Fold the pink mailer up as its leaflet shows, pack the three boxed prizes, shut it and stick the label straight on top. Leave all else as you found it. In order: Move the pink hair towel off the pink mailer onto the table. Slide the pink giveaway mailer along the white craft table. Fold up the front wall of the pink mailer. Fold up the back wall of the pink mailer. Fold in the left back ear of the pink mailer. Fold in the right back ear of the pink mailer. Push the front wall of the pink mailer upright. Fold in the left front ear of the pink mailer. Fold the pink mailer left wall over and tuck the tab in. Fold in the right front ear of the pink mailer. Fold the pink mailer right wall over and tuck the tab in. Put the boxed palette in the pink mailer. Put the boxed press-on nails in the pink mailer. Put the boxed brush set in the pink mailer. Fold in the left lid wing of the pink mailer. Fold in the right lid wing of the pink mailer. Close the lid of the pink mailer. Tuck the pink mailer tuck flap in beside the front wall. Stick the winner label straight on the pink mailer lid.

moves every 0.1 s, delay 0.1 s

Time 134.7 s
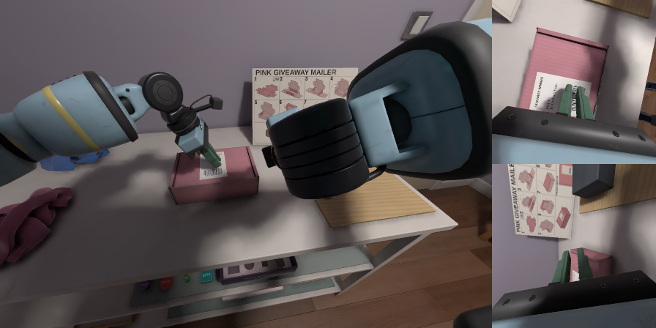C540 R520555326507556583534577445014e591506291 L481577338539591510517503402009e407536278 E491540

L501513496
L501506501
L500494500
L500478501
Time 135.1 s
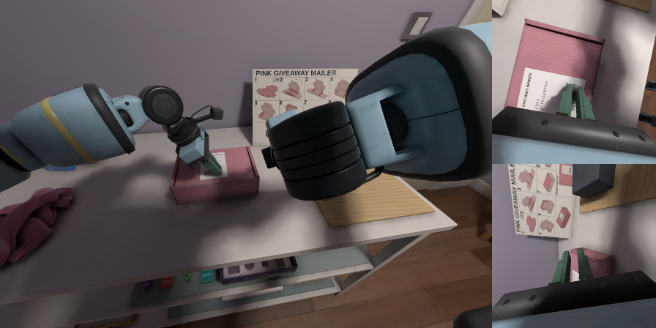C540 R520555326507556583534577445014e591506292 L481580335539591510517503402009e404538277 E491540

L500473501
L500485500
hold
hold
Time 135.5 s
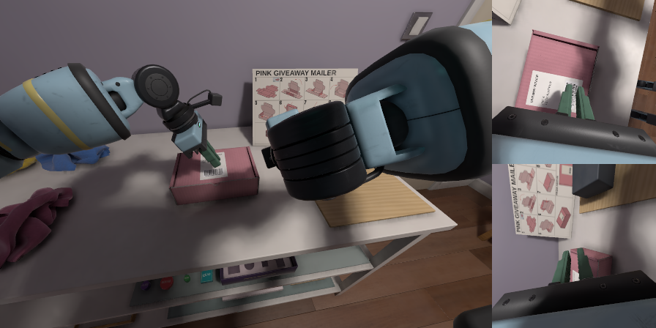C540 R520555326507556583534577445014e591506292 L481573335539591510517503402009e405535277 E491540

hold
hold
R500500500500500500532 L478490499500500500536
L456480498e473492484
L446476497e471489480
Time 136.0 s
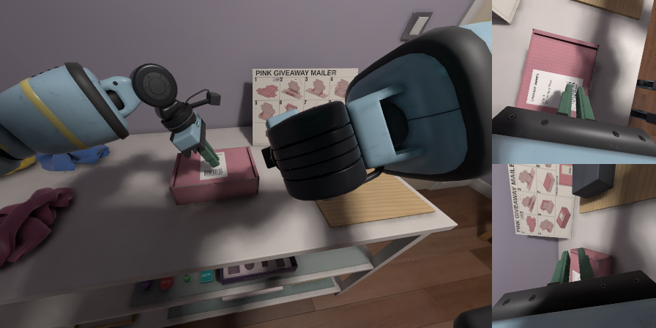C540 R520555326507556583534577445024e590506291 L478571335539591510517503402015e403534275 E491540

L448477496
L449477497
L450478498
L460482498
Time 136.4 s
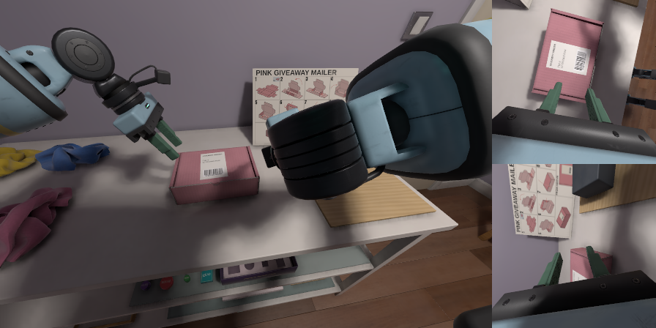C540 R520555326507556583534577445046e591506291 L454560334540591510517503402045e391531267 E491540

L471487498
L485494499e495495494
hold
hold
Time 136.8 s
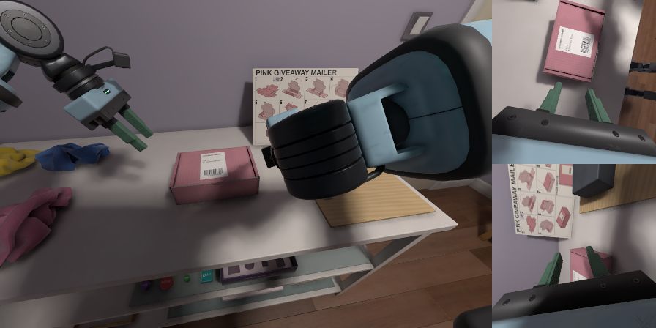C540 R520555326507556583534577445046e591506291 L441554333540591510517503402045e386529262 E491540

hold
L500500500
hold
hold
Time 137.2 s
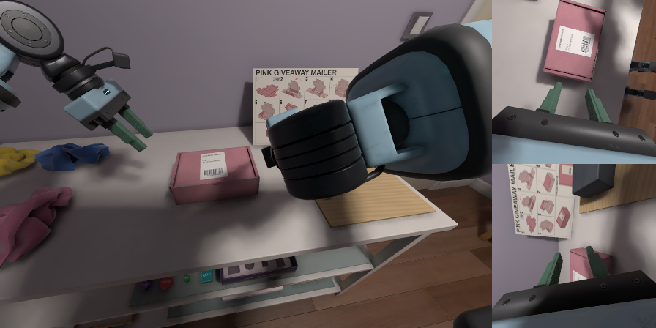C540 R520555326507556583534577445046e591506291 L441554333540591509517503402045e386529262 E491540

hold
hold
hold
hold
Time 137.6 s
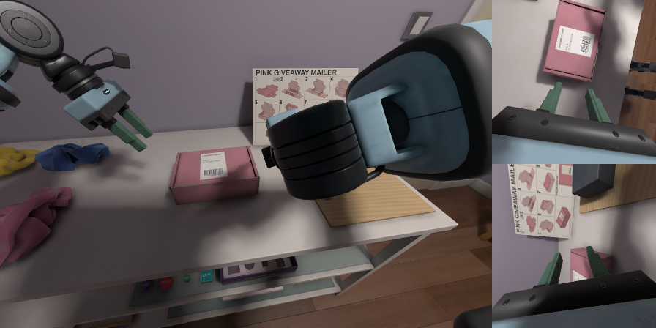C540 R520555326507556583534577445046e591506291 L441554333540591509517503402045e386529262 E491540

done
